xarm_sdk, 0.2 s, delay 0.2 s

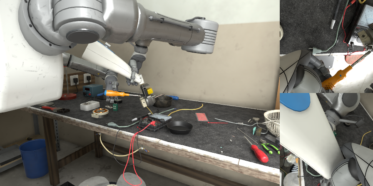R 580 -19 222, -42 -19 -89, 56 72 -42, 3, tips 18 43 130, 25 66 133, 7 59 131, -11 66 129. L 543 60 166, -76 -65 -3, 3 -8 100, 22, tips 15 -29 134, 25 -66 135, 7 -69 135, -11 -68 131. Camera -220 -582 389, 82 53 -22, 54 -84 -1
right.set_servo_cartesian([580.5, -18.6, 221.8, -154.7, -11.2, 136.9])
right.set_gripper_position(26)
right.move_thumb(17.6, 42.7, 130.4)
right.move_index(25.3, 65.5, 132.6)
right.move_middle(6.7, 58.6, 130.5)
right.move_ring(-10.8, 65.9, 129.1)
left.set_servo_cartesian([543.1, 59.5, 165.5, 91.8, 4.7, -49.4])
left.set_gripper_position(181)
left.move_thumb(15.1, -29.4, 133.6)
left.move_index(25.1, -66.3, 135.0)
left.move_middle(6.8, -69.1, 134.5)
left.move_ring(-11.2, -68.4, 131.0)

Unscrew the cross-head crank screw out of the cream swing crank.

right.set_servo_cartesian([580.7, -17.8, 225.5, -155.1, -10.6, 137.1])
right.set_gripper_position(0)
right.move_thumb(8.6, 65.8, 119.2)
right.move_index(24.1, 56.0, 130.2)
right.move_middle(6.5, 57.0, 129.9)
right.move_ring(-10.4, 58.8, 126.7)
left.set_servo_cartesian([543.7, 60.9, 167.4, 91.8, 4.9, -49.3])
left.set_gripper_position(58)
left.move_thumb(10.1, -68.4, 116.6)
left.move_index(22.7, -49.5, 128.8)
left.move_middle(6.3, -57.4, 129.8)
left.move_ring(-11.1, -62.6, 129.4)
